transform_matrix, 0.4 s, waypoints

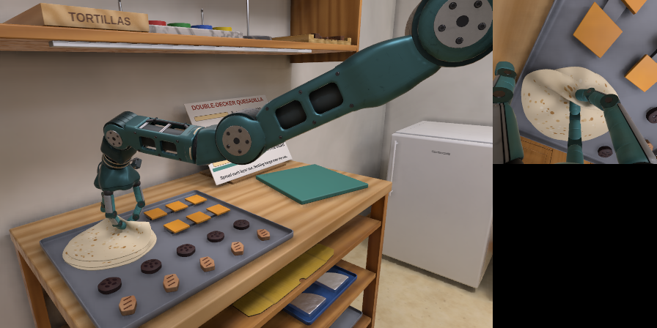R 688 166 35, 0 -2 -100, -100 7 0, 65, tips 0 -103 144, 8 5 152, -9 5 152. Base. Camera 13 546 384, 59 -76 -28, -79 -61 -3
matrix: -0.067 -0.998 -0.001 0.688 -0.998 0.067 -0.021 0.166 0.021 0.000 -1.000 0.035; gripper: 0.065; thumb: 0.000 -0.103 0.144; index: 0.008 0.005 0.152; middle: -0.009 0.005 0.152
base: 0.000 0.000 0.000

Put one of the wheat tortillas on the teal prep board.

matrix: -0.063 -0.998 -0.006 0.685 -0.987 0.063 -0.149 0.193 0.150 -0.004 -0.989 0.098; gripper: 0.050; thumb: 0.000 -0.102 0.144; index: 0.001 0.001 0.147; middle: -0.001 0.001 0.147
